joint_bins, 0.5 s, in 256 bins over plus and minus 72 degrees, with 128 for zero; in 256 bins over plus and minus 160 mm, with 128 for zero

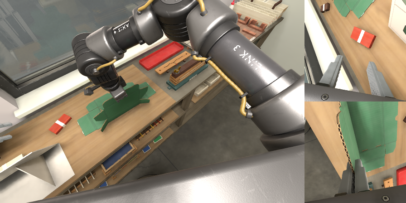R joints 103 -16 -117 84 -69 3 74, 512 57 230, 24 -10 -96, 88 44 18, 2. L joints 65 91 -97 101 -19 18 -17, 448 526 192, 54 -45 -71, -65 31 -70, 46. Torso joints 852. Base. Head -11 56. Camera 120 -12 736, 55 -10 -83, -18 -98 0

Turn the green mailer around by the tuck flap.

133 132 132 139 127 127 128 0 128 128 128 128 128 128 128 106 128 128 128 128 128 128
